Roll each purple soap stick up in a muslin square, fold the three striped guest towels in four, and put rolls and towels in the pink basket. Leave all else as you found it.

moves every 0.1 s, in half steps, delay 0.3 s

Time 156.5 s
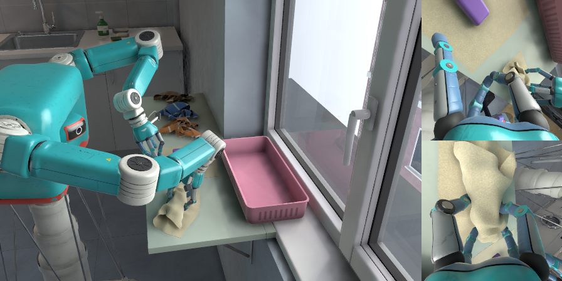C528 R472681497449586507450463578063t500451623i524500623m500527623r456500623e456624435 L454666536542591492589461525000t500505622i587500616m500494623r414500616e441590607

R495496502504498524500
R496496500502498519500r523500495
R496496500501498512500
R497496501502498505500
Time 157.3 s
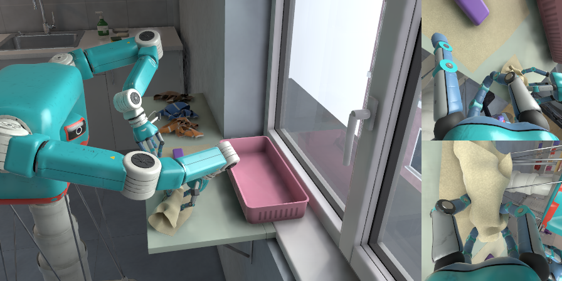C528 R470680497427568508460448575063t500451623i524500623m500527623r456500623e455629447 L454666536542591492589461525000t500505622i587500616m500494623r414500616e441590607

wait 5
L499498484503504495500t500499499i504500497m500503498
L499500462507508490500t500508501i506500496m500494501r497500498
L498500441509514487500t500523502i506500495m500476502r493500495e520498425
L497500429511518483500t500534501i506500495m500465502r491500493e518496411
L497500425512518479500t500529499i505500496m500469500r492500494e514502404
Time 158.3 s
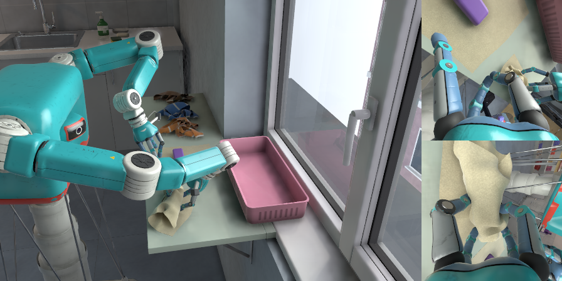C528 R470680497428568508460448575063t500451623i524500623m500527623r456500623e455629446 L454666534544590492588459522000t500505622i589500615m500495623r414500616e443590601

L497500425512518479500t500517499e506502403
Re502492501 L501504431511516483500
L505506440507512486500m500497499
L510508453506510487500
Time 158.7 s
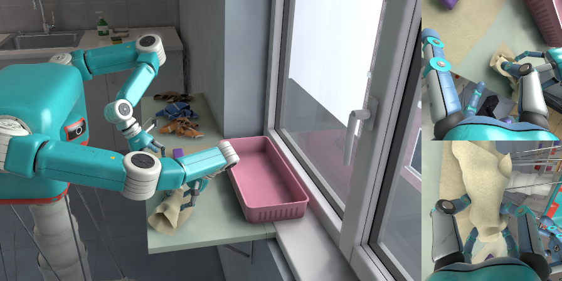C528 R470680497428568508460448575063t500451623i524500623m500527623r456500623e455629446 L454666520553585493585448509054t500535624i595500610m500468625r406500611e446590586

L513512460505508489500t500499500
L514512462503506490500m500501500
L513512464503506490500
L510510471502504492500
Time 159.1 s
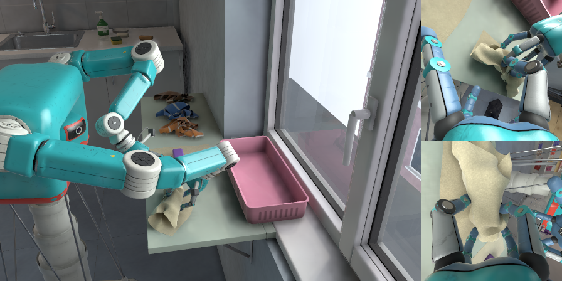C528 R470680497428568508460448575063t500451623i524500623m500527623r456500623e455628446 L456668507561579494579439497068t500541623i596500609m500459623r404500609e445591570

L505506480500504496500
L502502492501502498500
L499498497
hold
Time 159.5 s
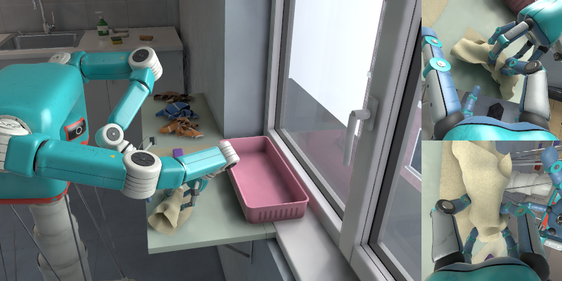C528 R470680497428568508460448575063t500451623i524500623m500527623r456500623e455628446 L459671498566574493574433492067t500540623i596500609m500460623r404500609e444595561

hold
L500500500
L504504500
L508508497
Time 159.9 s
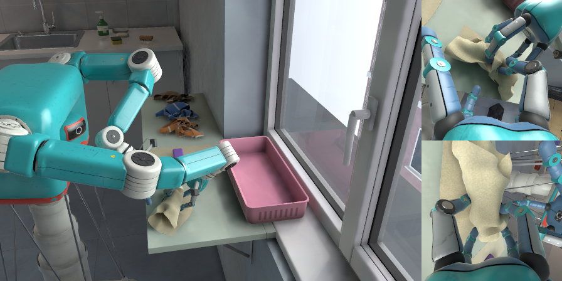C528 R470680497428568508460448575063t500451623i524500623m500527623r456500623e455628446 L459672498567574493574433491067t500540623i596500609m500460623r404500609e444595561

L510510498
L510512498
L510512498
L513512497
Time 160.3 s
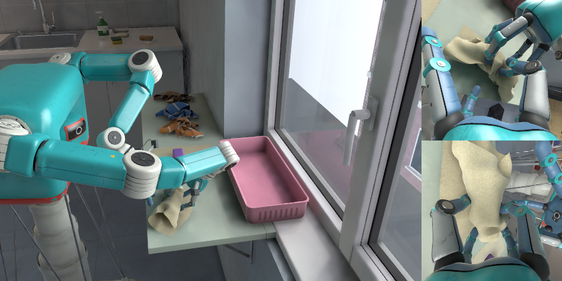C528 R470680497428568508460448575063t500451623i524500623m500527623r456500623e455628446 L461673498567574493574433491067t500540623i596500609m500460623r404500609e444596561

L511512496
L510512498
L510510498
L510510498e500504500
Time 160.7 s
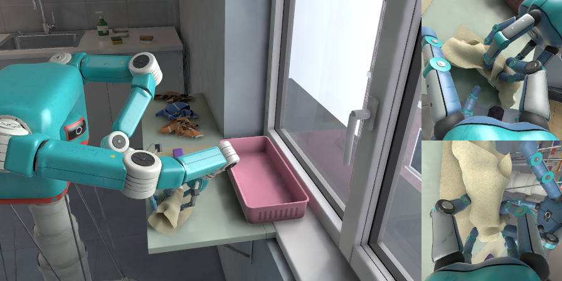C528 R470680497428568508460448575063t500451623i524500623m500527623r456500623e455628446 L464676497567574493574433491067t500540623i596500609m500460623r404500609e444599561

L510510498e499502497
L508508497
L505506498
hold
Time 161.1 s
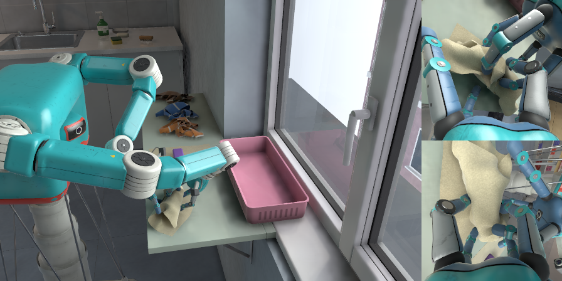C528 R470680497428568508460448575063t500451623i524500623m500527623r456500623e455627447 L467680497567574493574433491067t500540623i596500609m500460623r404500609e444601560

hold
hold
hold
hold
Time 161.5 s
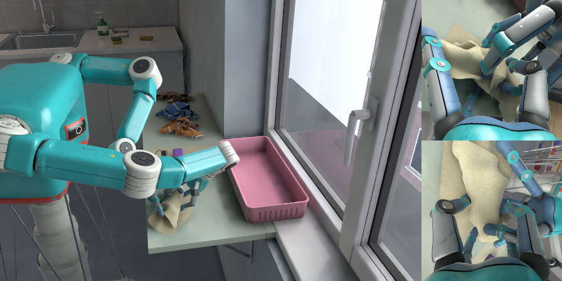C528 R470680497428568508460448575063t500451623i524500623m500527623r456500623e455627447 L468681496567574493574433491067t500540623i596500609m500460623r404500609e444602560

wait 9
Lt500495500m500505500
hold
Lt500495500m500505500
Lt500494500m500505500
Lt500494500m500505500
Lt500494500m500505500
Lt500494500m500505500
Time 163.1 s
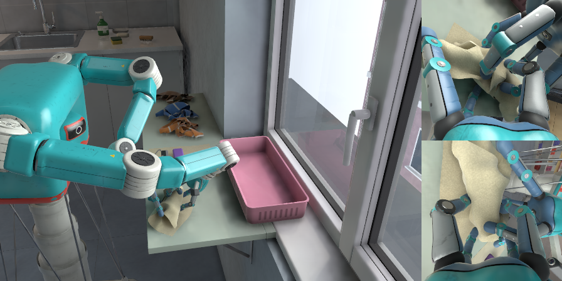C528 R470680497428568508460448575063t500451623i524500623m500527623r456500623e455627447 L468681496567574493574433491057t500535623i596500609m500465623r404500609e444602560

Lt500494500m500505500
Lt500494500m500505500
Lt500494500m500505500
Lt500494500m500505500
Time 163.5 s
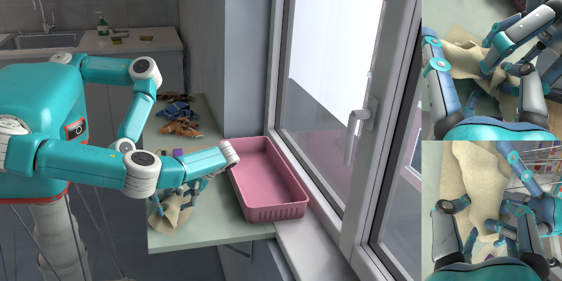C528 R470680497428568508460448575063t500451623i524500623m500527623r456500623e455627447 L468681496567574493574433491044t500528623i596500609m500470623r404500609e444602560

Ri479500490m500478490 Lt500493499m500505500
Lt500493499m500505500
Lt500497499m500505500
Lm500505500
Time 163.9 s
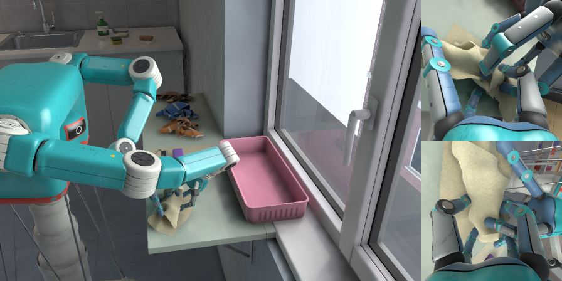C528 R470680497427568508460448575062t500451623i524500623m500527623r456500623e455628446 L468681496567574493574433491034t500523624i596500609m500476623r404500609e444602560

Lm500505500
Lm500505500
Lm500506500
Lm500507500
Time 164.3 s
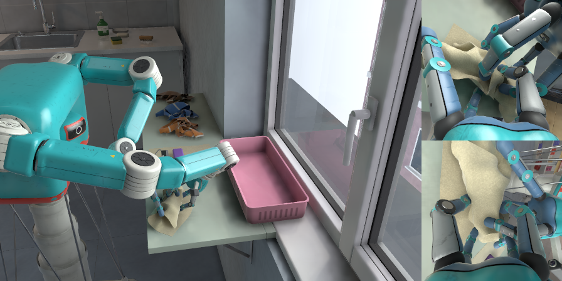C528 R470680497427568508460448575062t500451623i524500623m500527623r456500623e455628446 L468681496567574493574433491029t500523624i596500609m500482624r404500609e444602560

Lm500508499
Lm500509498
Lt500494498m500508497
Lt500486495i498500501m500518491r502500501
Lt500480491i496500504m500526484r504500504
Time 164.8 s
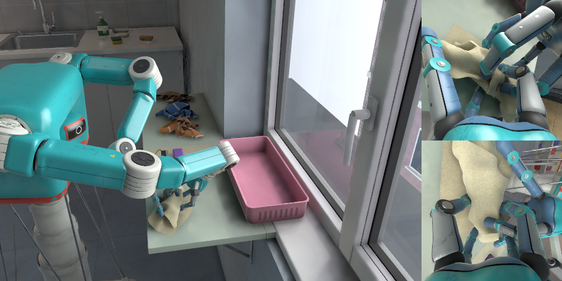C528 R470680497428568508460448575062t500451623i524500623m500527623r456500623e455627446 L468681496567574493574433491028t500525625i596500609m500483626r404500609e444602560

Lt500495498i499500500m500507497r500500499
Lt500488495m500516492r499500500
Lt500482492i499500500m500525486r504500503
Lt500478489i495500504m500531480r505500504
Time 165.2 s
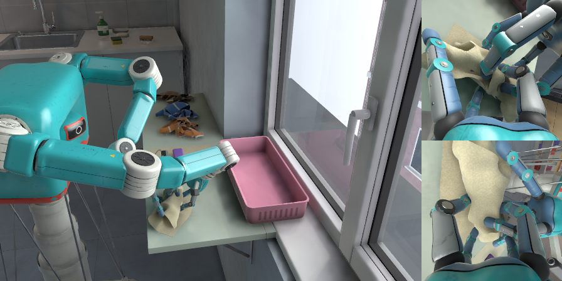C528 R470680497428568508460448575063t500451623i524500623m500527623r457500623e455627446 L468681496567574493574433491028t500525625i592500612m500484625r406500611e444602560

Rt500517498 Li495500504
Ri479500490m500477490 Li495500504r505500504
Rr523500495 Li494500504r506500504
Li494500504
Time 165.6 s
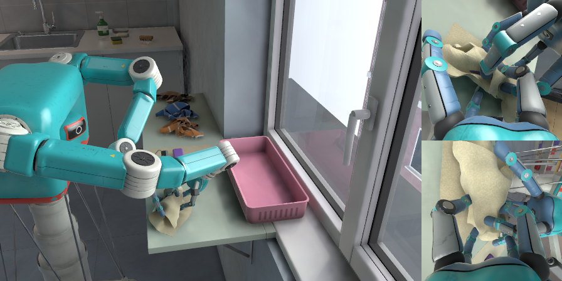C528 R470680497428568508460448575061t500452623i523500623m500527623r457500623e455627447 L468681496566574493574433491027t500523624i590500613m500483625r410500613e444602560

Li494500504r506500504
Li494500503r506500503
Li494500503r506500503
Li494500503r506500503
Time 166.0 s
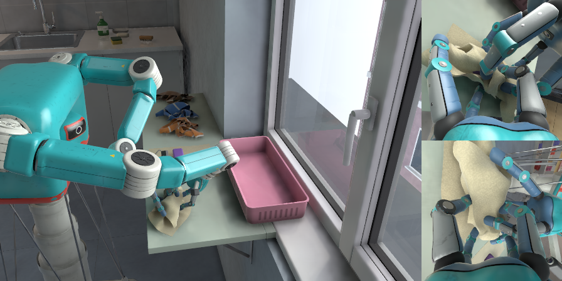C528 R470680497427568508460448575061t500452623i523500623m500527623r457500623e455627447 L468681496567574493574433491027t500523624i584500617m500483625r415500617e444602560

Rm500476490 Li495500502r505500503
Li496500502
hold
Ri479500491
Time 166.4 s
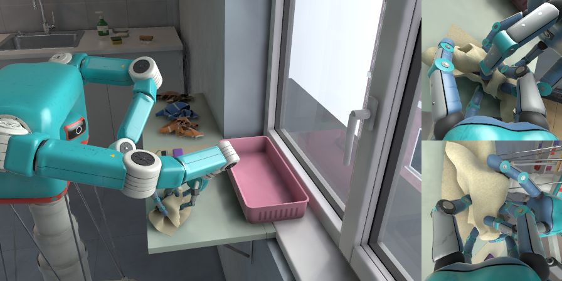C528 R470680497427568508460448575061t500452623i523500623m500527623r457500623e455627447 L468681496567574493574433491027t500523624i578500621m500483625r422500621e444602560

hold
hold
Rt500516498
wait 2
Rt500513499i486500494m500483494r517500497
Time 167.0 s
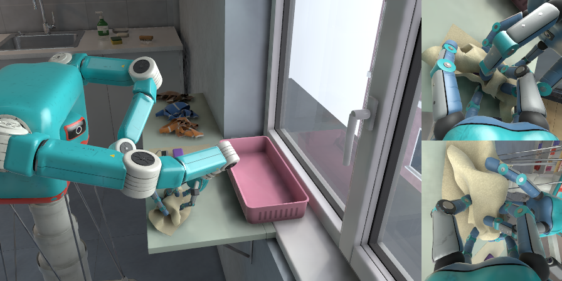C528 R470680497427568508460448575062t500453623i524500623m500528624r458500623e455627447 L468681496567574493574433491027t500523624i575500622m500483626r423500622e444602560

Rt500504500i507500500m500504499r504500500
Rt500496501i525500501m500521500r492500501
Rt500494500i529500500m500525499r489500500
Rt500494500i527500499m500524498r488500500 Lr501500500
Ri513500499m500512499r494500500
Rt500499500i504500499m500504499r498500500
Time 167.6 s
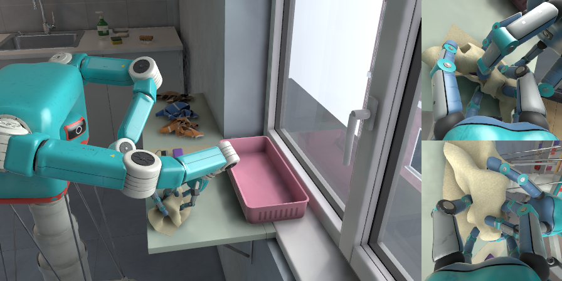C528 R470680497428568508460448575078t500450623i541500624m500542624r453500623e455627447 L468681496567574493574433491026t500522623i575500622m500483626r424500622e444602560

hold
Rm500499500
hold
hold
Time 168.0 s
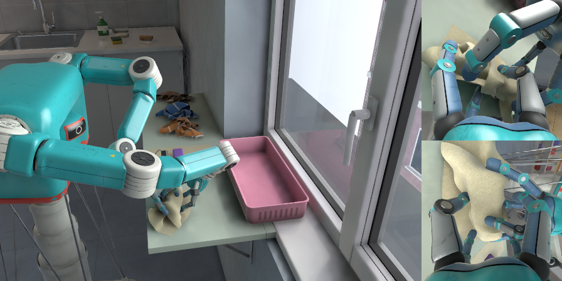C528 R470680497427568508460448575093t500447623i553500623m500553623r447500623e455627447 L468681496567574493574433491026t500522623i575500622m500483626r424500622e444602560

Lr501500500
hold
hold
hold
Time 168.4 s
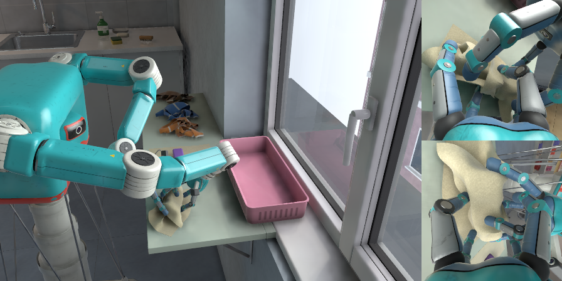C528 R470680497427568508460448575093t500447623i553500623m500553623r447500623e455627447 L468681496567574493574433491026t500522623i575500622m500483626r424500622e444602560

R503494499
R509488500
R514482498
R517478497
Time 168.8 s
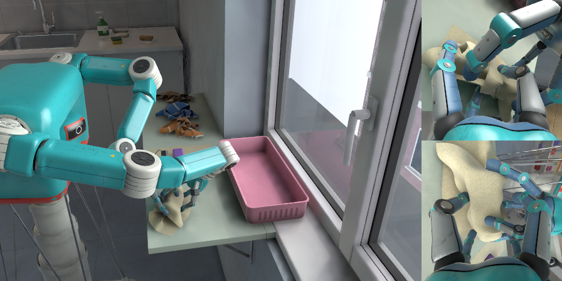C528 R471680497427568508460448575093t500447623i553500623m500553623r447500623e455627447 L468681496567574493574433491026t500522623i575500622m500483626r425500622e444602560

R520476496
R520474496
R517468493498500495500
R516464486497500487500
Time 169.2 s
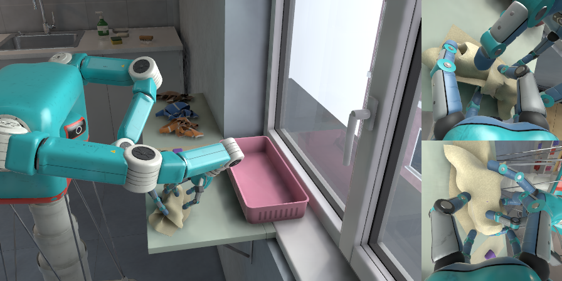C528 R475676496427568508460448575093t500447623i553500623m500553623r447500623e455624451 L468681496567574493574433491026t500522623i575500622m500483626r425500622e444602560

R515462479498500481500
R516460472499500479500
R515458465497500474500
R512458457497500470500
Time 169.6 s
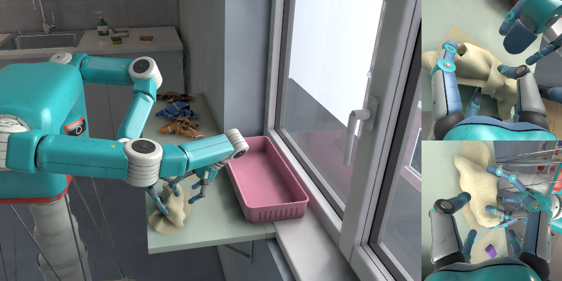C528 R479669493434574507455453576093t500447623i553500623m500553623r447500623e457619446 L468681496567574493574433491026t500522623i575500622m500483626r425500622e444602560

R512458453496500467500
R512460453496500467500e493458429
R512460454496500467500
R509460451495500469500
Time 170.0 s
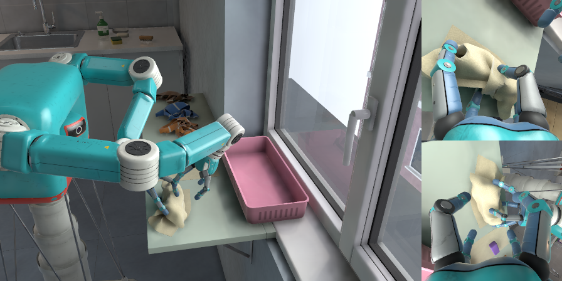C528 R483660484452587505446466577093t500447623i553500623m500553623r447500623e457612431 L468681496567574493574433491026t500522623i575500622m500483626r425500622e444602560

R501466440497500470500
R493476429497500470500
R484484420497500470500
R480486419497500470500
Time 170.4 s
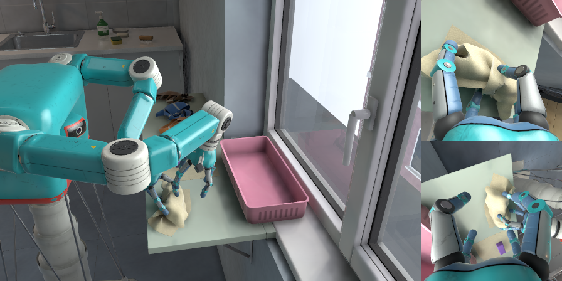C528 R486653473475597503440482578093t500447623i553500623m500553623r447500623e453604415 L468681496567574493574433491026t500522623i575500622m500483626r425500622e444602560

R484490434496500476500
R488492456496500485500
R495494479499500493500
R496496494
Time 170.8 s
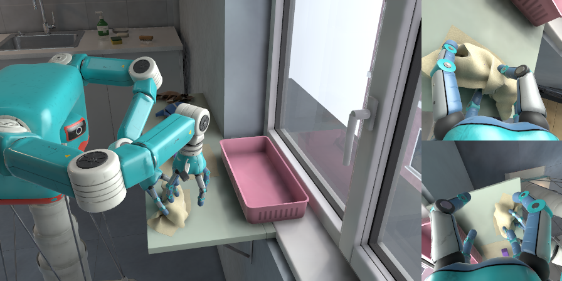C528 R483650456497600501438498578093t500447623i553500623m500553623r447500623e443600397 L468681496567574493574433491026t500522623i575500622m500483626r425500622e444602560

hold
hold
hold
hold
